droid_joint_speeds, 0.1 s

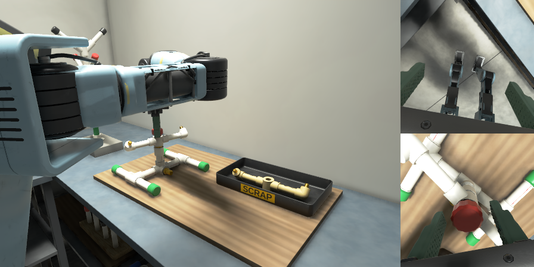R joints 113 40 -88 88 -90 91 121, 555 -232 972, 0 1 -100, 96 30 0, 60. L joints 119 32 -79 126 103 -99 95, 352 99 1053, 0 0 -100, 0 -100 0, 110. Torso joints 437. Base. Camera -303 -540 1235, 94 17 -30, 17 -98 -4

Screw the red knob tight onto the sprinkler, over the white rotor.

[0.10, -0.01, 0.06, -0.01, 0.08, 0.13, 0.00, 0.41, 0.00, 0.00, 0.00, 0.00, 0.00, 0.00, 0.00, 0.00, 0.000, 0.000, 0.000, 0.00]
